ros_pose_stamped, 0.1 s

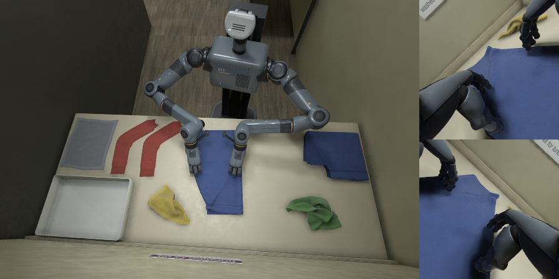R 575 -85 39, 0 1 -100, 93 36 1, 76, tips 17 0 123, 28 93 125, 6 94 124, -17 94 121. L 533 104 38, 0 0 -100, -100 -7 0, 75, tips 17 -1 124, 28 -92 125, 6 -93 124, -17 -93 121. Base. Camera 879 110 1196, -36 -14 -92, -27 96 -4
right_pose: {position: {x: 0.5755, y: -0.0849, z: 0.0392}, orientation: {x: -0.566, y: -0.824, z: -0.005, w: 0.001}}
right_gripper: {position: 0.0765}
right_thumb: {thumb_x: 0.0170, thumb_y: 0.0004, thumb_z: 0.1234}
right_index: {index_x: 0.0278, index_y: 0.0931, index_z: 0.1247}
right_middle: {middle_x: 0.0056, middle_y: 0.0936, middle_z: 0.1242}
right_ring: {ring_x: -0.0168, ring_y: 0.0937, ring_z: 0.1209}
left_pose: {position: {x: 0.5334, y: 0.1039, z: 0.0378}, orientation: {x: -0.732, y: 0.681, z: 0.000, w: 0.003}}
left_gripper: {position: 0.0753}
left_thumb: {thumb_x: 0.0168, thumb_y: -0.0009, thumb_z: 0.1236}
left_index: {index_x: 0.0277, index_y: -0.0925, index_z: 0.1247}
left_middle: {middle_x: 0.0056, middle_y: -0.0928, middle_z: 0.1244}
left_ring: {ring_x: -0.0167, ring_y: -0.0930, ring_z: 0.1215}
base: {forward: 0.0000, left: 0.0000, turn_left: 0.000}

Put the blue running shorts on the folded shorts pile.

right_pose: {position: {x: 0.5746, y: -0.0842, z: 0.0389}, orientation: {x: -0.568, y: -0.823, z: -0.009, w: 0.002}}
right_gripper: {position: 0.0763}
right_thumb: {thumb_x: 0.0169, thumb_y: 0.0005, thumb_z: 0.1234}
right_index: {index_x: 0.0280, index_y: 0.0936, index_z: 0.1248}
right_middle: {middle_x: 0.0056, middle_y: 0.0942, middle_z: 0.1242}
right_ring: {ring_x: -0.0169, ring_y: 0.0939, ring_z: 0.1210}
left_pose: {position: {x: 0.5330, y: 0.1034, z: 0.0376}, orientation: {x: -0.732, y: 0.681, z: -0.001, w: 0.002}}
left_thumb: {thumb_x: 0.0169, thumb_y: -0.0016, thumb_z: 0.1236}
left_index: {index_x: 0.0275, index_y: -0.0922, index_z: 0.1246}
left_middle: {middle_x: 0.0056, middle_y: -0.0930, middle_z: 0.1244}
left_ring: {ring_x: -0.0165, ring_y: -0.0925, ring_z: 0.1214}
